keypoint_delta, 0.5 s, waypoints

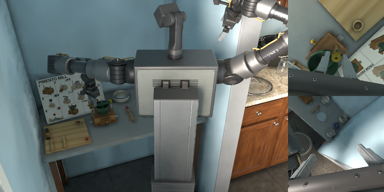R 355 487 1300, -17 83 53, 27 -48 84, 110. L -364 1054 1525, 0 100 0, -78 0 63, 31. Base. Camera 1201, -2 55 84, 100 3 0

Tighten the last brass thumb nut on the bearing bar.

R500500500 L501500500520501475479501526 B500500500
